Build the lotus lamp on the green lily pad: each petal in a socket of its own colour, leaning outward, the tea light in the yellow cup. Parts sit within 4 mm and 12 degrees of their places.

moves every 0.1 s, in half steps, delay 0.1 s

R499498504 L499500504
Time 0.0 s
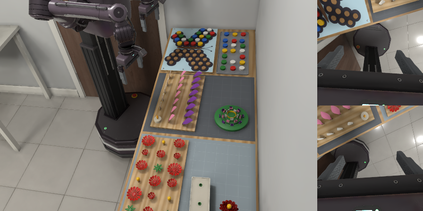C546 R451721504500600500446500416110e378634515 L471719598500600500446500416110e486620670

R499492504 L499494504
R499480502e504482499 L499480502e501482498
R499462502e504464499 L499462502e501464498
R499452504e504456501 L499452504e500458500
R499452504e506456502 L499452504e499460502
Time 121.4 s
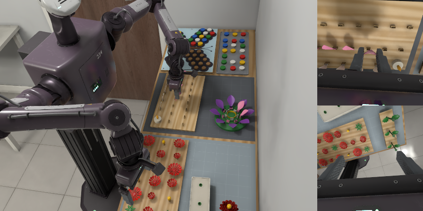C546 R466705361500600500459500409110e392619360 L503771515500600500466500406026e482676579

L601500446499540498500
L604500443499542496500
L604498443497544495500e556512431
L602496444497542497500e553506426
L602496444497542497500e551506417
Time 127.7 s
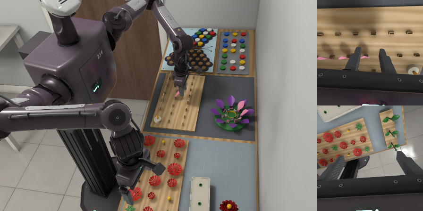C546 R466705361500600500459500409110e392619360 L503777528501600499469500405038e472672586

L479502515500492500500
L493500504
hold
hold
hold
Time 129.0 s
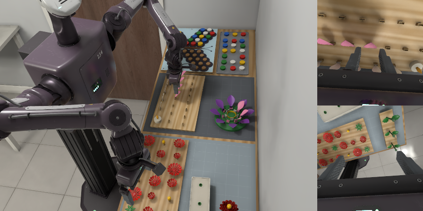C546 R466706361500600500459500409110e392619360 L498777532500600500477500403038e468668588

L496522499
L496526499
L498526499
L498520499500500500496
L498512499
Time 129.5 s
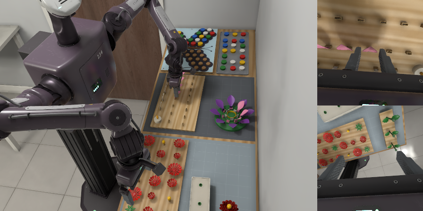C546 R466706361500600500459500409110e392619360 L498784532500600500477500403038e471671587

L498506501
hold
hold
hold
hold
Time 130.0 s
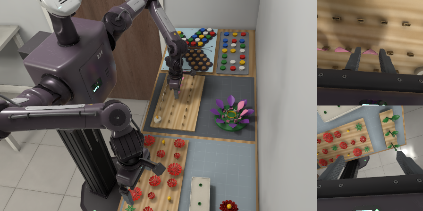C546 R466705361500600500459500409110e392619360 L497786532500600500477500403038e471672587

L498498499500500500496
L498498499500500500496
L498498499500500500496
hold
L498498499500500500496
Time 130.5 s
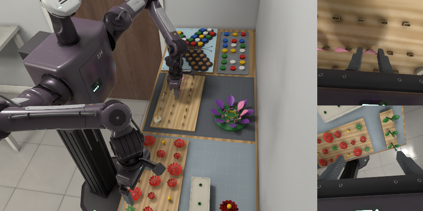C546 R466706361500600500459500409110e392619360 L497786532500600500477500403030e471672587

L498496499500500500506
L498496499500500500506
L499498502500500500506
L498498501500500500506
L498498499500500500506
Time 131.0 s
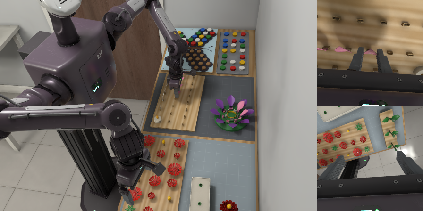C546 R466706361500600500459500409110e392619360 L498785532499600500477500403027e471672587

hold
L498500499500500500506
hold
hold
L498488501501500498506
L500472500
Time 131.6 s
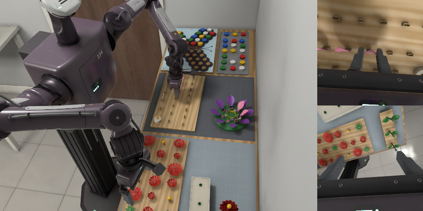C546 R466706361500600500459500409110e392619360 L497785532499600500477500403026e471672586

L503448497500504500500
L509434490500512500500
L526446474500528500500
L546470457498546499500
L567488442499564498500
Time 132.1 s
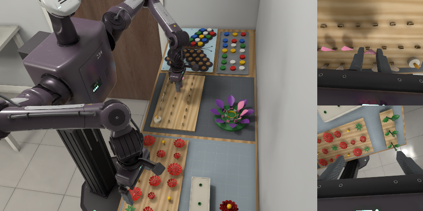C546 R466705361500600500459500409110e392619360 L502772528500600499461500408026e470669587

L578496431499574498500e573540448
L582498426499580498500e579530436
L582498426499582498500e575526430
L580498427499580498500
L580498427497580497500
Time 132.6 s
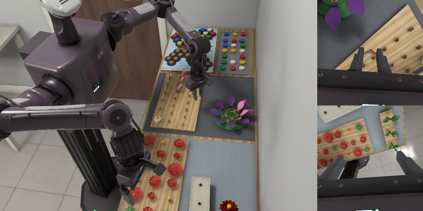C546 R466706361500600500459500409110e392619360 L525771508500600497409499458026e489678573

L580498425496582499500
L580498427496582499500
L576498431496578499500
L568500437499570498500
L551504452499554498500
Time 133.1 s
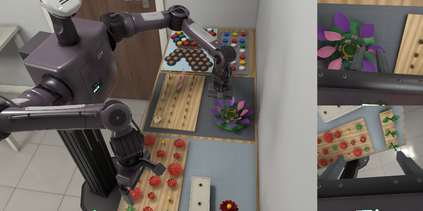C546 R466706361500600500459500409110e392619360 L547771488497600495405499532026e504682550

L533510472498534499500
L516512488498518499500
L502510499
hold
hold
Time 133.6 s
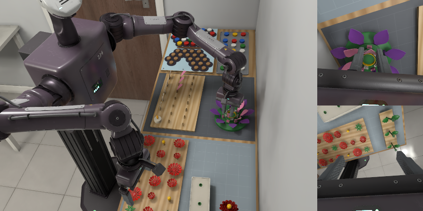C546 R466706361500600500459500409110e391619360 L554774482496600495416499554026e508683537

hold
hold
L498508499501500498500
L498516499502500499500
L498520501502500499500
L499520502
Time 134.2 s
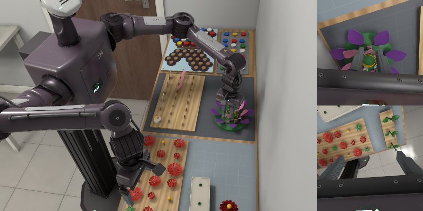C546 R466706361500600500459500409110e391619360 L554776482496600496416499554026e508684536

L499518502501500498500
L498516501
L497514503
L498510501
L498506501
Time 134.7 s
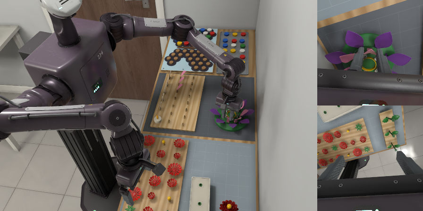C546 R466706361500600500459500409110e391619360 L554781482497600496416500554026e508686535

L498504501
hold
hold
L498498499500500500510
L498498499500500500509
hold
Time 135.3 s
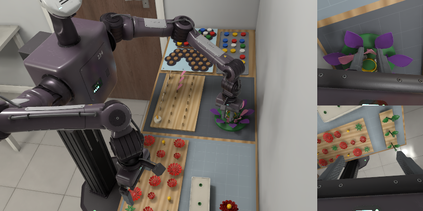C546 R466706361500600500459500409110e391619360 L554783482497600496416500554026e508686534

hold
hold
hold
hold
L498488501
L497472503e504482501
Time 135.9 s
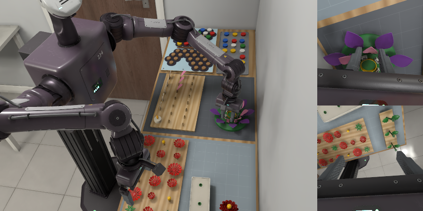C546 R466706361500600500459500409110e391619360 L554783482497600496416500554035e508686534

L494454507500496500500
L485446514500488500500
L469460535500472500500
L452480557502454501503
L436494575502436501500
